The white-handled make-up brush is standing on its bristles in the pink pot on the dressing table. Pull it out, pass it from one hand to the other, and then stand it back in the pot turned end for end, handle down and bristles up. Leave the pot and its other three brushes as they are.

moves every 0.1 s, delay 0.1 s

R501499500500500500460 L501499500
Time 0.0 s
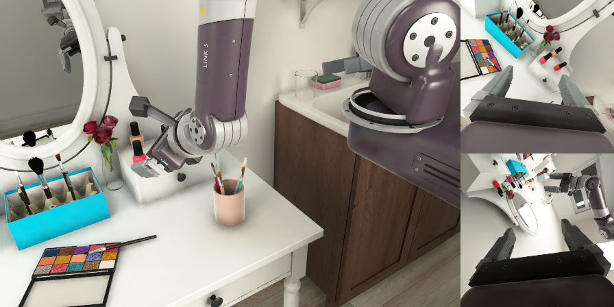C530 R559564454404507475522468408094e611493480 L465584407444549567551457574094e515488368

R498502498500501499460
R492507495501502497460
R482516491501505493471 L501499499
R472525486501508489500
R465531482502510486500
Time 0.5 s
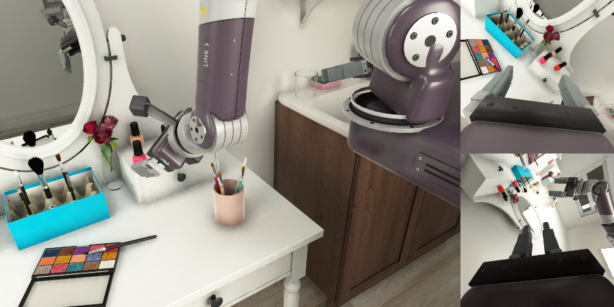C530 R553570452403514480515467407025e604494477 L465583407444549567551458575094e515488368

R462534480502512485500
R461535480502512484500
R462535480503512484500
R464534480502512484500
R466532481502512485500
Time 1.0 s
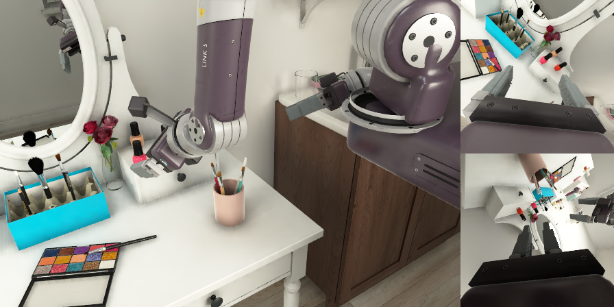C530 R531589443409541499487470406025e578496451 L465584407444549567551457575094e515488368

R473526484501509487500
R483517489501506491500
R491508495501504495500
hold
R501500499
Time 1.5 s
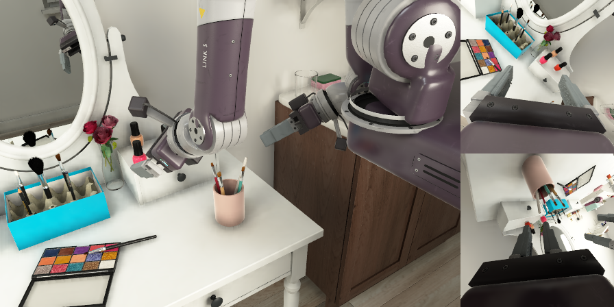C530 R519599438418556511471474408025e569498432 L465584407444549567551457574094e515488368

hold
hold
R501499500
hold
R502498501
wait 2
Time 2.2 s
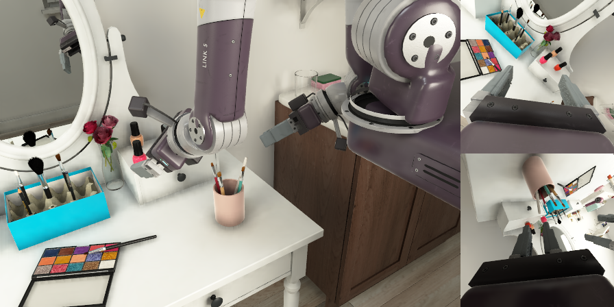C530 R520599438418556511471475408025e569498431 L465584407444549567551457574094e515488368

R500500499
R496504497
R491510494
R483518494499500500500
R477524495
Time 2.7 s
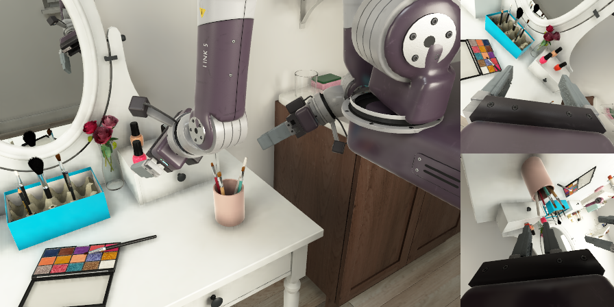C530 R517601436418556511471475408025e568500430 L465584407444549567551457574094e515488368

R475525497
R478522499
R486515500
R493508500
hold
